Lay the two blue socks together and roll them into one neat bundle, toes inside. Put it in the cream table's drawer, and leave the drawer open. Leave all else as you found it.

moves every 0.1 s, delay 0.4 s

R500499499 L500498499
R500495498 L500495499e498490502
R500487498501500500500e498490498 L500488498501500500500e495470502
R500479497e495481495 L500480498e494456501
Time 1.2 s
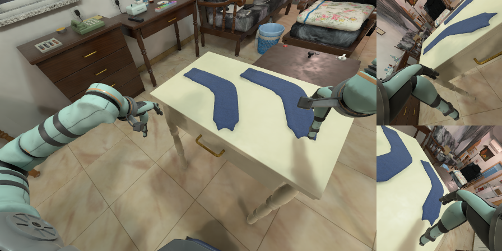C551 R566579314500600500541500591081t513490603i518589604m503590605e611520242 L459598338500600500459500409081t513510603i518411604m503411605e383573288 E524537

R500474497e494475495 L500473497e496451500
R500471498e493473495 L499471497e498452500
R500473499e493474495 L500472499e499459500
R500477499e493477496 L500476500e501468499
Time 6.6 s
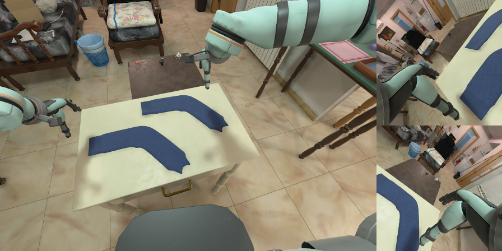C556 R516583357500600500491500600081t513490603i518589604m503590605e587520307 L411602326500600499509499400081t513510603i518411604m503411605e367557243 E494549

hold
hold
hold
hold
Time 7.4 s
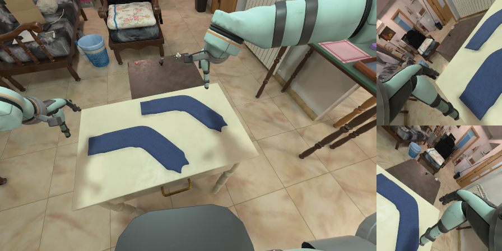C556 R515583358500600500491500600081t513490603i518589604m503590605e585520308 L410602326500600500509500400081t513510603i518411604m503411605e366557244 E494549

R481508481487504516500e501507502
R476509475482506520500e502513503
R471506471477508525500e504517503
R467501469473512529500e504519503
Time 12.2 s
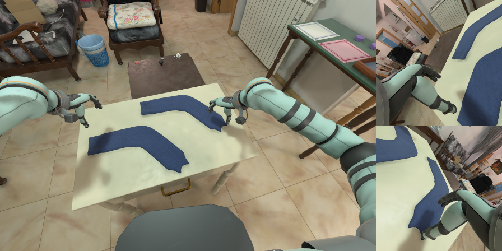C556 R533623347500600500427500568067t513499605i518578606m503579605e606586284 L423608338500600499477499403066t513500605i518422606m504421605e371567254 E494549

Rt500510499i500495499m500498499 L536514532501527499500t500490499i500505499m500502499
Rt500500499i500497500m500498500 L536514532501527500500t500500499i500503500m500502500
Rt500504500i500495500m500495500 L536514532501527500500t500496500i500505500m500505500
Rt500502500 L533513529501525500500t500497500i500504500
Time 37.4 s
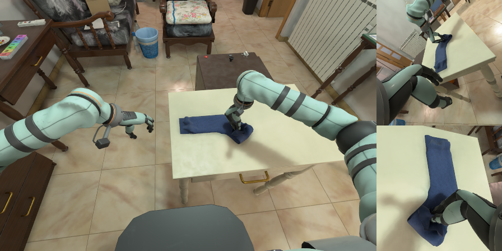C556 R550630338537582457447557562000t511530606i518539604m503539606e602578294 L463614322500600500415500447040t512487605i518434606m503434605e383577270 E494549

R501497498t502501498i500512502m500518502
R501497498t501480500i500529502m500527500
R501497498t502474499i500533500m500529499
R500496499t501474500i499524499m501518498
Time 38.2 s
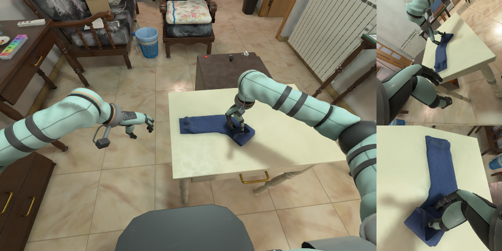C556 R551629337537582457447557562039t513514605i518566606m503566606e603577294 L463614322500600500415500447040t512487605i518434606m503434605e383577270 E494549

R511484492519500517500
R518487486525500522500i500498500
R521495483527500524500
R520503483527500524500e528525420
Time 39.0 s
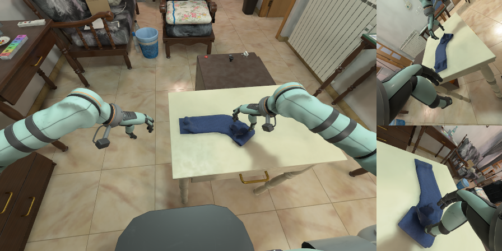C556 R555622335501600497435503576053t513507605i517572605m503572606e618581271 L463613322500600500415500447040t512487605i518434606m503434605e382577270 E494549

hold
hold
R502499494500502500500
R505498490500504500500
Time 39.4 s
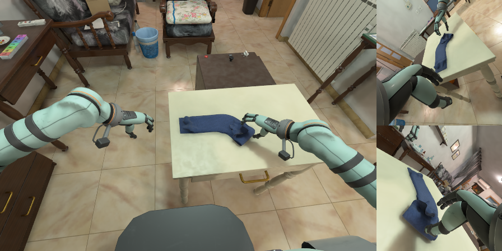C556 R560624332477594527439465571053t513507605i517572605m503572606e622590242 L463613323500600500415500447040t512487605i518434606m503434605e382577271 E494549

R504498492500503500500
hold
hold
hold
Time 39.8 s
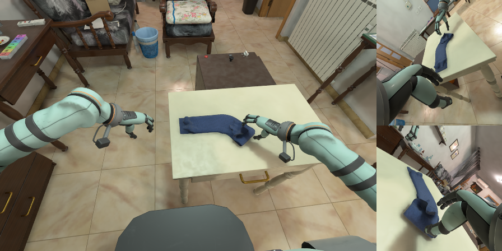C556 R561625330478594527441465573053t513507605i517572605m503572606e622591240 L463613322500600500415500447040t512487605i518434606m503434605e383577270 E494549

hold
R498506500t500501500i500497501m500497500
R497513501t500503500i500495501m500495500
R497516502i500495500
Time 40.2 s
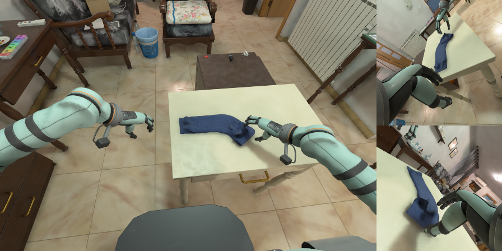C556 R562625329478594527442465574053t513507605i517572605m503572606e622591238 L463613323500600500415500447040t512487605i518434606m503434605e383577270 E494549

R497515501t500503500m500495500
R497509501t500503500i500495500m500495500
R498503500t500504500i500495500m500494500
Rt500504500i500495500m500494500
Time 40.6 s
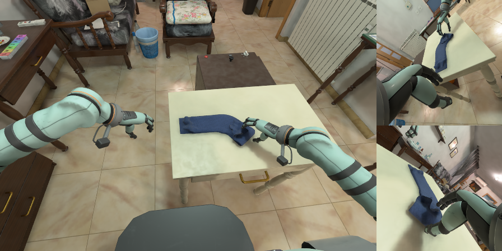C556 R561629330478594527442465574049t513508605i517569606m503569606e620593238 L463613322500600500415500447040t512487605i518434606m503434605e383577270 E494549

R500502500t500504500i500494500m500494500
R500502501t500505500i500494500m500494500
R499502501t500505500i500494500m500494500
R499502500t500505500i501494500m500494500
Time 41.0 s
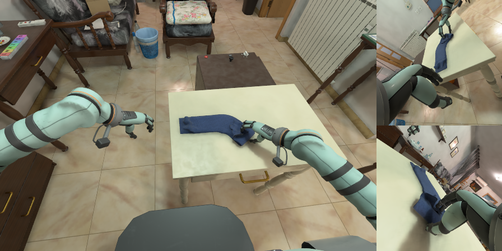C556 R560632331478594527442465574040t512511605i517563606m503563606e619595239 L463613323500600500415500447040t512487605i518434606m503434605e383577271 E494549

R500502500t500505500i501494500m500494500
R500502500t500505500i500494500m500494500
R499502500t500504500i500493499m500494499
R499502500t500504500i500493499m500494499
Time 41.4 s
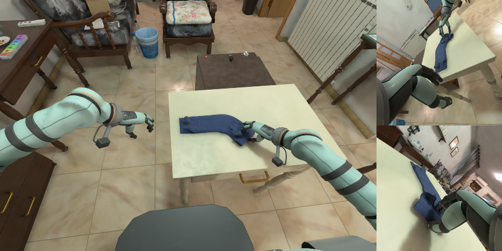C556 R560633331478594527442465574026t513517605i517556606m503555606e619595239 L463613323500600500415500447040t512487605i518434606m503434605e383577270 E494549

R500500500499500499500t500504500i500493499m500494499
R501493498493500494500t500504500m500495500
R501484498485500488500t500505500i500494500m500495500
R496480504479500483500t500506500i500494500m500495500
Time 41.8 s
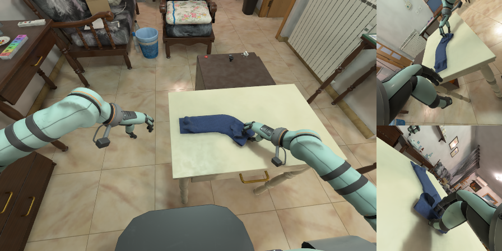C556 R560633331478594527442465574016t513522604i518550606m503550605e618595239 L463613323500600500415500447040t512487605i518434606m503434605e383577270 E494549

R492481511475500480500t500506500i500494499m500494500
R487485517474499479500t500507500i499493498m501494500
R484490522475497478500t500505499i499495499m501497499e469481579
R482497522478491478500t501520494i498488495m501493496
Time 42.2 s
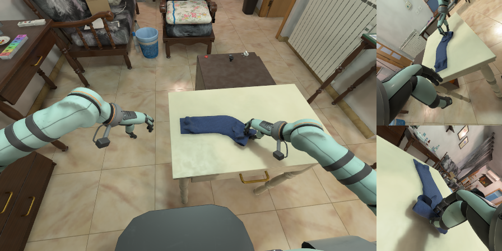C556 R560630330490599512439485578008t513525605i518546606m503544606e620592245 L463613323500600500415500447040t512487605i518434606m503434605e383577270 E494549

R480504520480486478500t503532486i497481490m501489493
R481509518482483479500t505540480i497476486m501486492
R482510516484482481500
R489505509490488488500m501488493
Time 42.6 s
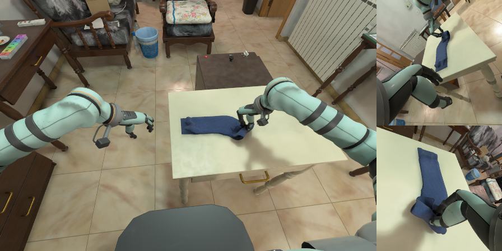C556 R556625337522594474439534572005t512524606i518542605m504541607e615581277 L463613322500600500415500447040t512487605i518434606m503434605e383577270 E494549

hold
Rm501488492
hold
hold
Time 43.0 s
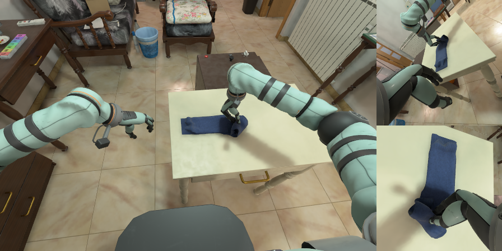C556 R549629345556572460441569541002t513525606i518540605m504540606e591577302 L463613322500600500415500447040t512487605i518434606m503434605e383577269 E494549

hold
Rm501488493
hold
Ri496478487
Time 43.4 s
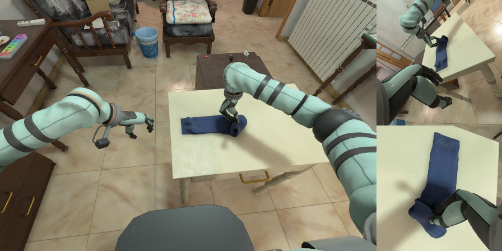C556 R549629345557572460441569541002t513525606i518540605m504539605e590577303 L463613322500600500415500447040t512487605i518434606m503434605e383577270 E494549

Rt502529488i498488494m500497497
R501498498t500504498i500512502m499518502
R501497498t499483499i501528502m500532500
R502497498t499476499i500530500
R502497498t500475499i498523498
R501496499t500488499i499514498m500510499
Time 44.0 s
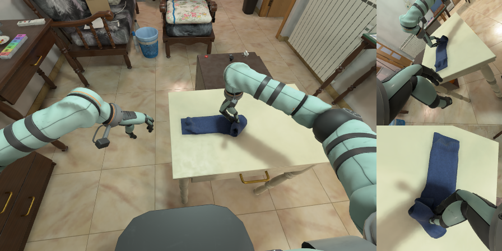C556 R549629345557572460441569541003t513525606i518540605m504540606e590577302 L463613322500600500415500447040t512487605i518434606m503434605e383577270 E494549

R495493502i499506499m500506499
R490490505
R491487505503501503500t500501500
R495485501508503508500m500499500
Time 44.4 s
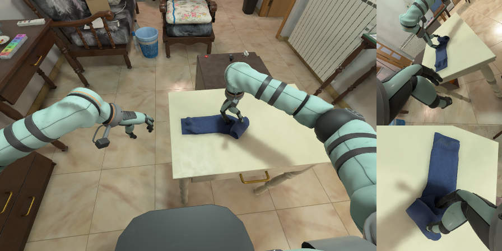C556 R550629344557572460441569541049t513507605i518569606m503570606e591576302 L463613322500600500415500447040t512487605i518434606m503434605e383577270 E494549

R503484494514505516500m500499500
R510484488520507522500e545515461
R514488485523508525500e547522449
R515494484523508525500e542525440
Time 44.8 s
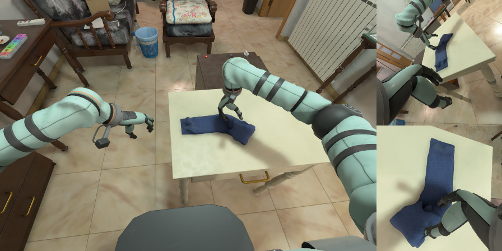C556 R547625346555574461440567543059t513504604i517574605m503575605e590575304 L463613322500600500415500447040t512487605i518434606m503434605e383577270 E494549

R514502484523508525500
R513507485523508526500
R513510484523508526500
R513510484523508524500
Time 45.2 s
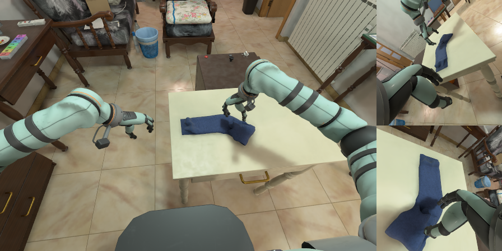C556 R548620343527595481430532564058t513504604i517575605m503575605e607580288 L463613322500600500415500447040t512487605i518434606m503434605e383577270 E494549

R510507490515505515500e493522451
R505503496506502505500e495510482
hold
hold
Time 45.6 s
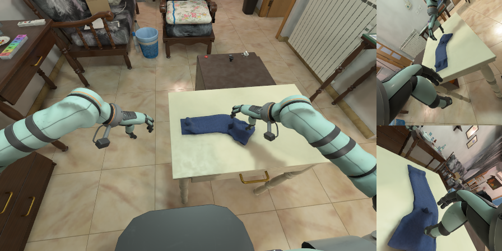C556 R553622338488598515436481574058t513504604i517575605m503575605e617593257 L463614322500600500415500447040t512487605i518434606m503434605e383577270 E494549

R508493496499499499500
R517490492499498499500
R520498491
R518506492
